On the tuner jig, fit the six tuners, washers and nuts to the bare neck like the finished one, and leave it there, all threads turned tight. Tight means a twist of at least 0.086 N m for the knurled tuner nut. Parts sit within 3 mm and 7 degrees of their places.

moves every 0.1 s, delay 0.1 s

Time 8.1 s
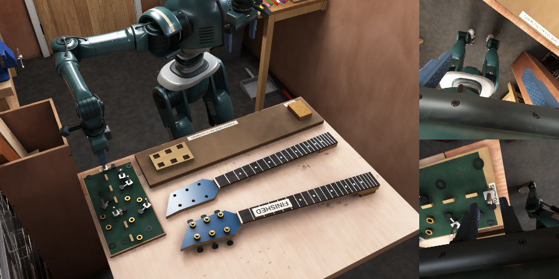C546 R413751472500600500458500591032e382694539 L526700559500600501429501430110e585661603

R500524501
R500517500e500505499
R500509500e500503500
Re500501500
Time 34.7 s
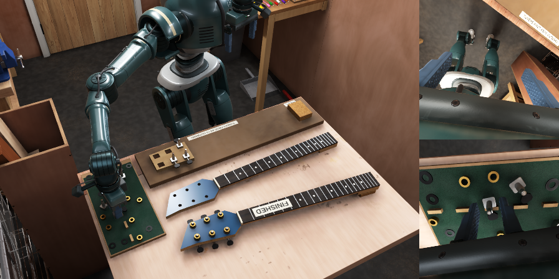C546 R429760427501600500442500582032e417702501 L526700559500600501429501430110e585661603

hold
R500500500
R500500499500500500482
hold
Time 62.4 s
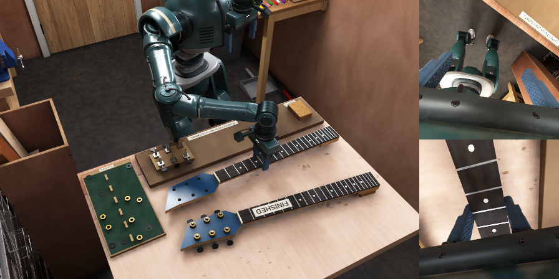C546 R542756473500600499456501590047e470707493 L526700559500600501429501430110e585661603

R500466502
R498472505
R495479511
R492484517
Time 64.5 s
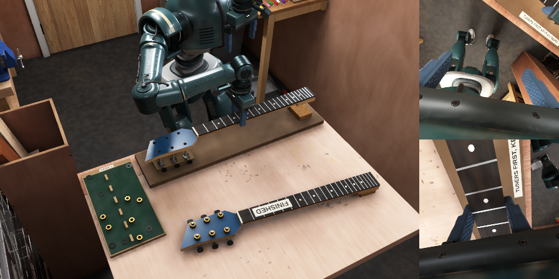C546 R524744510501600500456501590047e453702491 L526700559500600501429501430110e585662603

R501504501
R500503500499500501500
R500502500
hold
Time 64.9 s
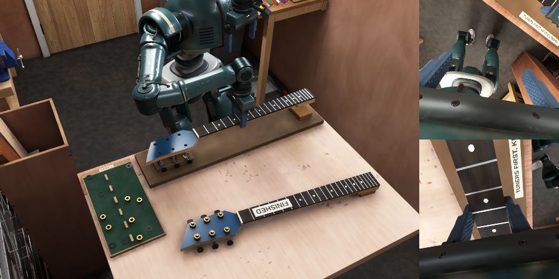C546 R525746510500600499456501590047e454703491 L526700559500600501429501430110e585662603

hold
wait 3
R499500500500499500500
R499502500
R500503501
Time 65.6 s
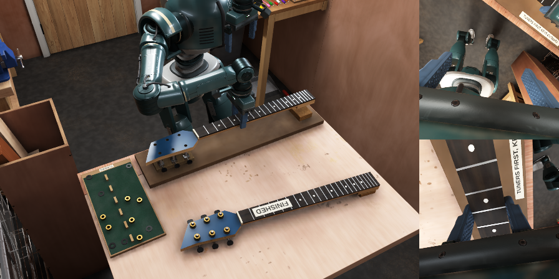C546 R525746510500600499456501590047e454704491 L526700559500600501429501430110e585662603

R500503501
R500504501
R500504500
R500503500
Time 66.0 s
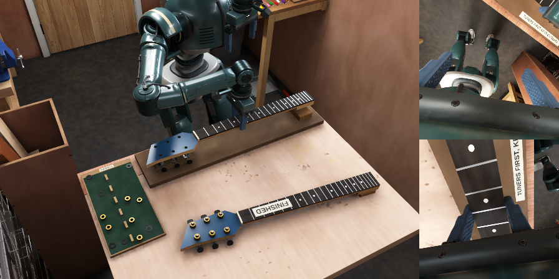C546 R525749510500600499456501590047e454705492 L526700559500600501429501430110e585662603

R500502500
R500503500
R500503500500500499500
R500503500
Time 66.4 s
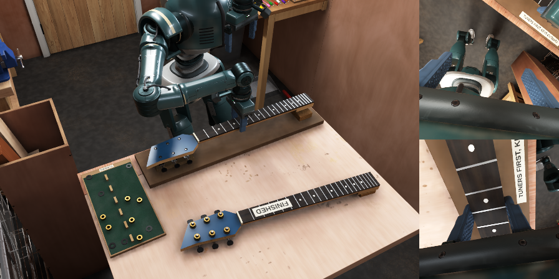C546 R525751510500600499456501590047e454705492 L526700559500600501429501430110e585662603

R500503501
R500504501
R500503500
R500503500
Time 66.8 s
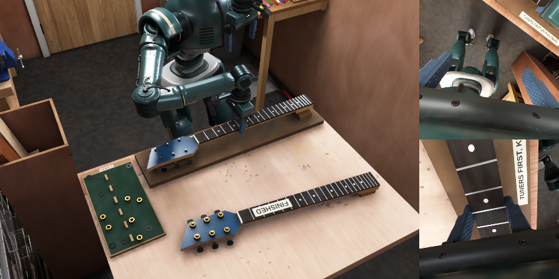C546 R525753510500600499456501590047e453707492 L526700559500600501429501430110e585662603

R500503500
R500502501
R500500501
hold
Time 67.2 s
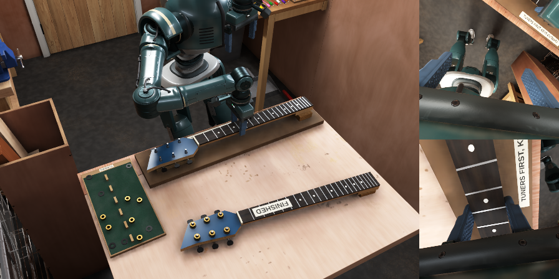C546 R525755510500600499456501590047e453707492 L526700559500600501429501430110e585662603

hold
R500498500
hold
hold
hold
R500500500500500500515
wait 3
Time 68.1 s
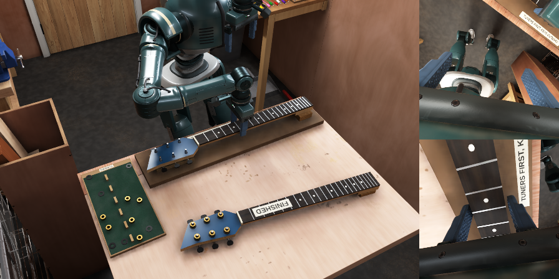C546 R525755510500600499456501590060e453707492 L526700559500600501429501430110e585662603

R500499500
R500496500
R500490501
R500484501
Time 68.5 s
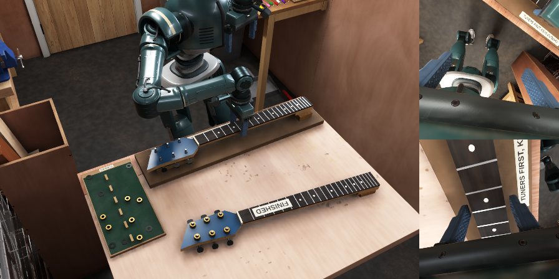C546 R525754510500600499456501590062e453707492 L526700559500600501429501430110e585662603

R500481500
R500483499
R500489500
R500495500
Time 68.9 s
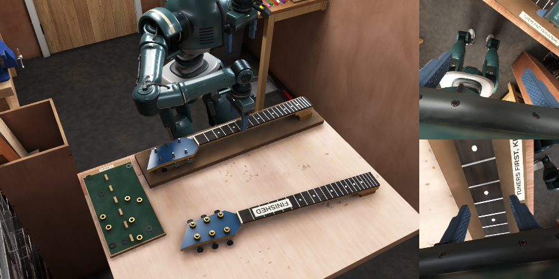C546 R525747510500600499456501590062e454704492 L526700559500600501429501430110e585662603

hold
hold
R500500500 B500499500
B498496502
B494491505
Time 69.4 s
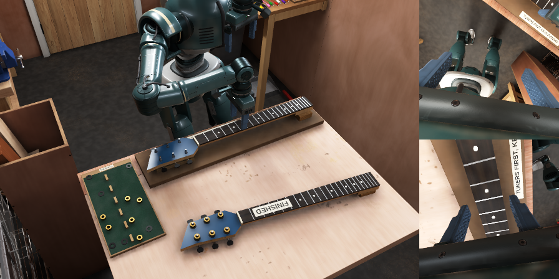C546 R525746510500600499456501590062e454704491 L526700559500600501429501430110e585662603

B490486507
B487481509
B485476512
B482471514
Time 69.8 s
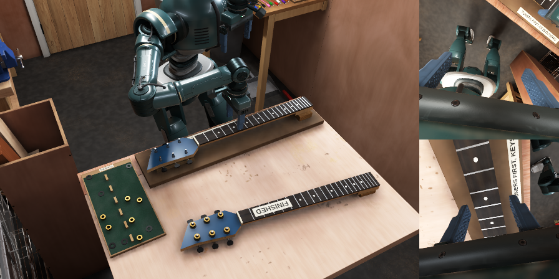C546 R520746510500600499454501589062e450704490 L521700558500600501430500428110e579662603

B480468516
B478466517
B477464518
B476462519
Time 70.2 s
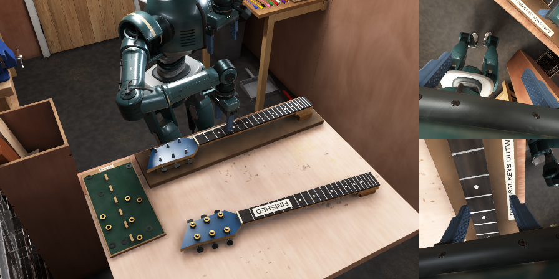C546 R510746508500600499450501587062e441704485 L508700556500600501433500425110e565662604

B476461520
B476461519
B477463518
B478465518
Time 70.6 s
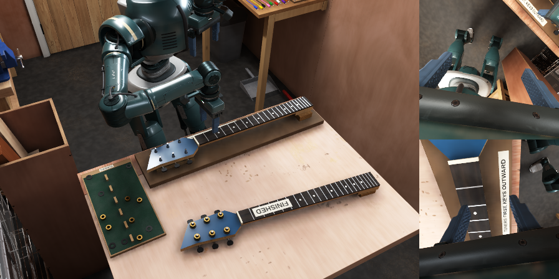C546 R498746505500600499445501584062e430704478 L493700553500600501438501422110e547662604

B479468517
B481471515
B484474513
B487478511
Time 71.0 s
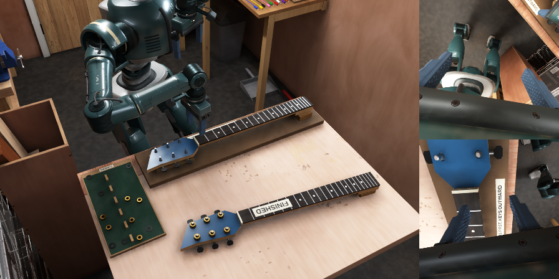C546 R487746502500600499441501581062e420704472 L480700550500600501442501419110e531662604

B489483508
B492489505
B496494503
hold
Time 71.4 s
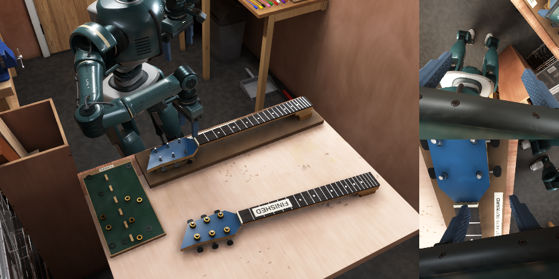C546 R481746500500600499439501580062e415704468 L473700548500600501444501417110e523662603

hold
hold
hold
hold
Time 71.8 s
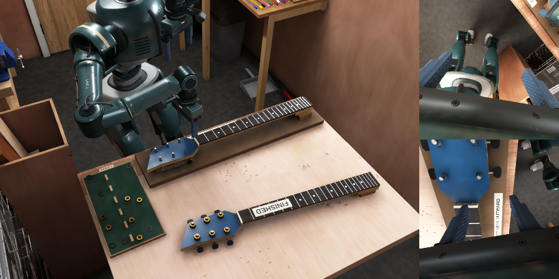C546 R481746500500600499439501579062e415704468 L473700548500600501444501417110e522662603

hold
hold
R494500497500501500470
R486500493500502500500
R475500488500507500500
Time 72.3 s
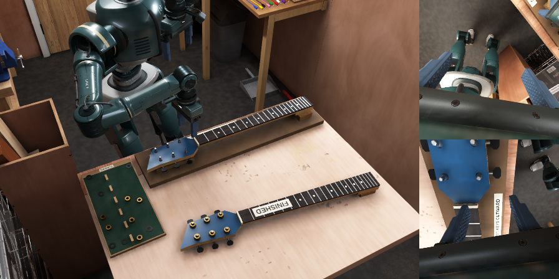C546 R480746500500600499440501580058e414704468 L473700548500600501444501417110e522662603

R467500484500513500500
R459500479500518500500
R454500477501521500500
R451500476501522500500
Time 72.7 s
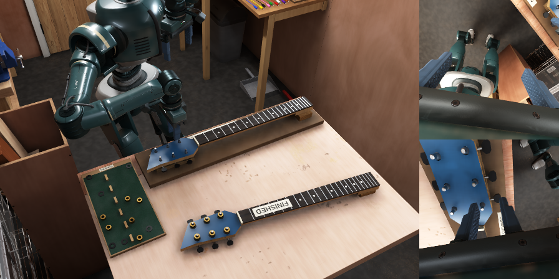C546 R467746493501600499454501589032e399703466 L473700548500600501444500417110e522662603

R451500477500522500500
R454499478500521501500
R458500480500519501500
R464505482501517500500
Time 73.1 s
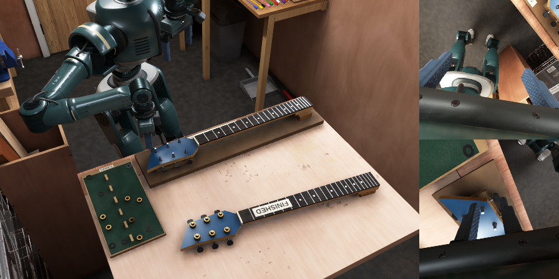C546 R447746484501600500484501599032e374700471 L473700548500600501444500417110e522662603

R469511485500515500500
R476521488500514501500
R484527492500511501500
R492525496500507500500
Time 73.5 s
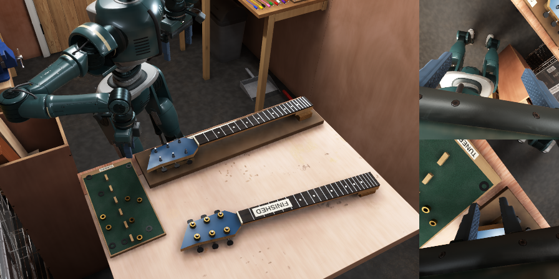C546 R434751477500600500507500600032e359698478 L473700548500600501444500417110e522662603

R498519499
R500510500
hold
hold
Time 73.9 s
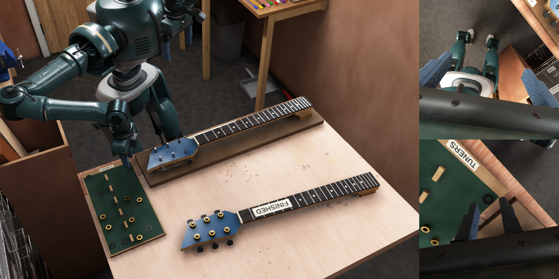C546 R432759476500600500513500599032e358697479 L473700548500600501444501417110e522662603

hold
R500506500
R500512500
R499515500
R499513500
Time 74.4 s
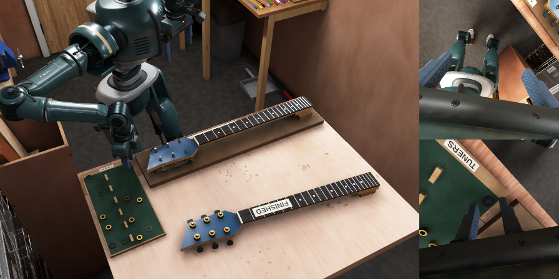C546 R432762476500600500513500599032e358698479 L473700548500600501444501417110e522662603

R500507500
hold
R500501500500500500478
hold
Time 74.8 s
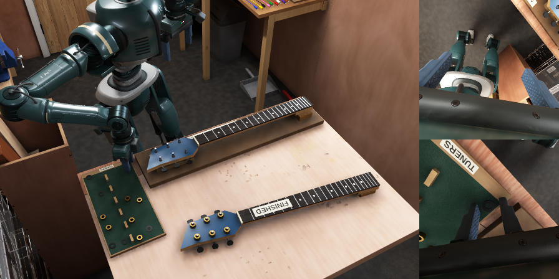C546 R432764476500600500513500599031e358698479 L473700548500600501444501417110e522662603

hold
hold
hold
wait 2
R500493500
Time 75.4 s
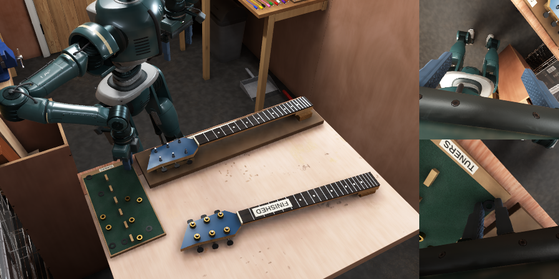C546 R432764476500600500513500599018e358698479 L473700548500600501444501417110e522662603

R500484499
R500473499
R500465500
R502466501
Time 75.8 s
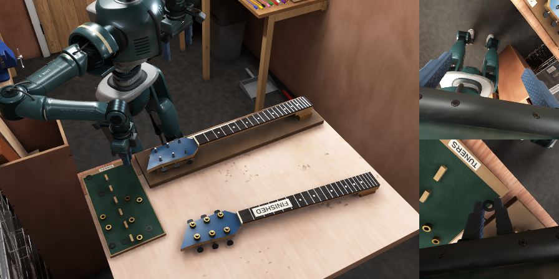C546 R432756476501600500513500599018e357697479 L473700548500600501444501417110e522662603

R506472502
R513481504
R520489508
R530496512
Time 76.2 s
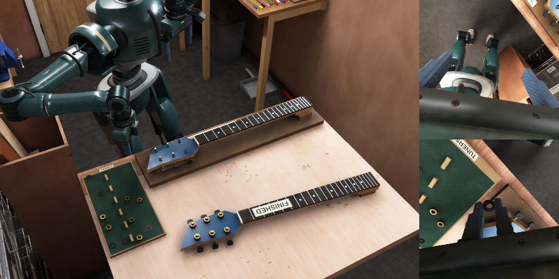C546 R435746477500600500513500599018e360697478 L473700548500600501444501417110e522662603

R539499516e543508479
R547501519e554508480
R550501520500501500500e559507483
R548501520e556506488
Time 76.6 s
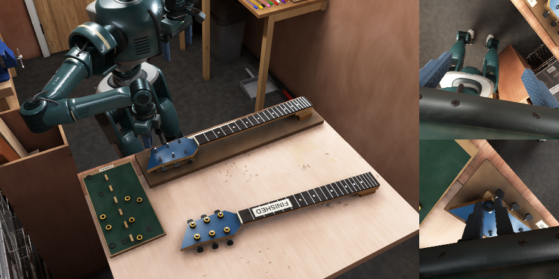C546 R452745484500600500513500599018e377701470 L473700548500600501444501417110e522661603

R544500518
R535500514
R526502511
R518504508
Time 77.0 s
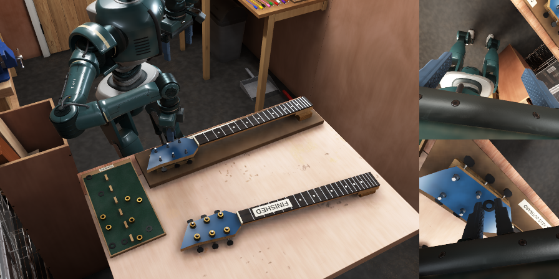C546 R469745491500600500514500599018e399703466 L473700548500600501444501417110e522662603

R514505506
R508504503
hold
hold
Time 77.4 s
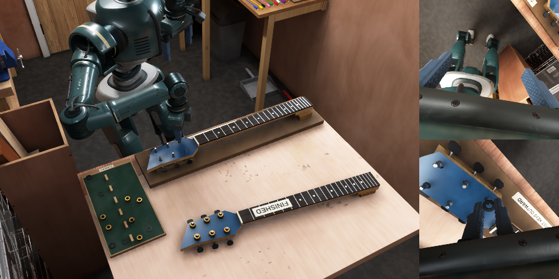C546 R474747493500600500514500599018e405704467 L473700548500600501444501417110e522662603

hold
R499501500
R499503499
R499505499
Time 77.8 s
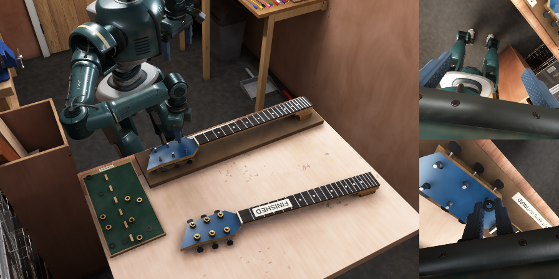C546 R474747493500600500514500599018e405704467 L473700548500600501444501417110e522662603

R499506499
R499506500
R500506500
R500506500
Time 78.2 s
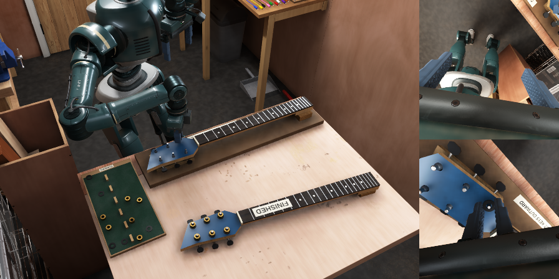C546 R474750493500600500514500599018e405705467 L473700548500600501444501417110e522662603

R500506500
R500506500
R500505500
R499505500
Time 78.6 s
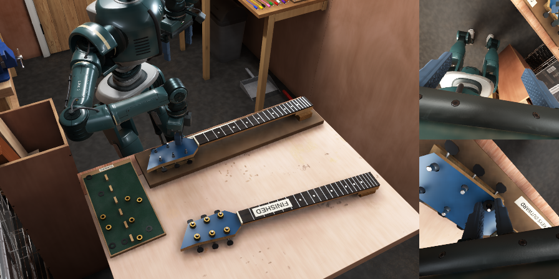C546 R474752493500600500514500599018e404706467 L473700548500600501444501417110e522662603

hold
hold
R500501500500500500510
R500501500500500500508
hold
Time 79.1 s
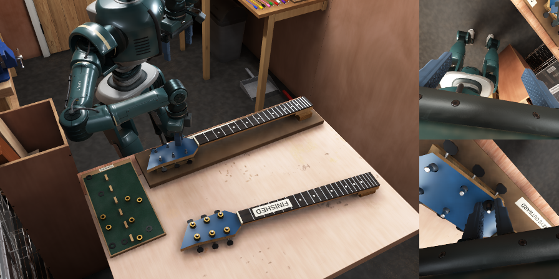C546 R474753493500600500514500599018e404706467 L473700548500600501444501417110e522662603

hold
hold
hold
R500494500
R499486498
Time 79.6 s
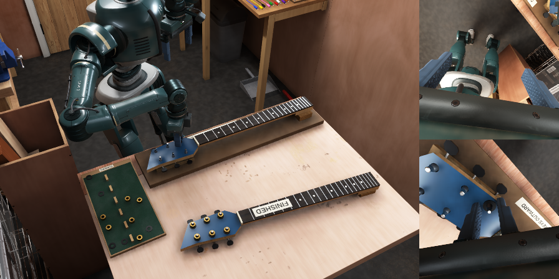C546 R474753493500600500514500599026e404706467 L473700548500600501444501417110e522662603

R496482492500498500500
R491484484500495500503
R487490476500487500500
R484496469500478500500
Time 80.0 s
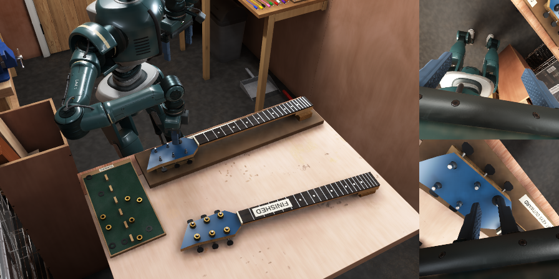C546 R471746488501600500508500600029e402704466 L473700548500600501444501417110e522662603

R479500461500467500500
R475501454500460500500
R473501450500457500500
R473502450500456500500
